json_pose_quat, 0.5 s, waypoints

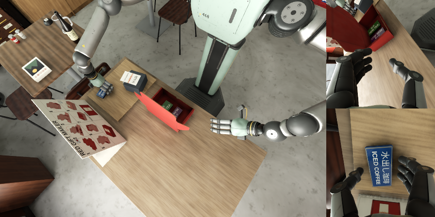R 641 -431 32, 1 0 -100, -25 97 0, 83, tips 0 -51 145, 23 49 147, 0 49 147, -23 49 147. L 439 270 173, 19 -72 -67, -70 38 -61, 40, tips 0 30 145, 23 -28 147, 0 -28 146, -23 -28 147. Base. Camera 729 229 894, -24 -28 -93, -64 77 -6
{"right": {"position": [0.641, -0.431, 0.032], "rotation": [0.003, -0.124, 0.992, 0.000], "gripper": 0.083, "thumb": [0.000, -0.051, 0.145], "index": [0.023, 0.049, 0.147], "middle": [0.000, 0.049, 0.147], "ring": [-0.023, 0.049, 0.147]}, "left": {"position": [0.439, 0.270, 0.173], "rotation": [0.074, 0.386, -0.827, 0.401], "gripper": 0.040, "thumb": [0.000, 0.030, 0.145], "index": [0.023, -0.028, 0.147], "middle": [0.000, -0.028, 0.146], "ring": [-0.023, -0.028, 0.147]}, "base": [0.000, 0.000, 0.000]}

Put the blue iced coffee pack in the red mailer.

{"right": {"position": [0.641, -0.431, 0.028], "rotation": [0.004, -0.124, 0.992, 0.000], "middle": [0.000, 0.050, 0.147], "ring": [-0.023, 0.050, 0.147]}, "left": {"position": [0.438, 0.270, 0.173]}}
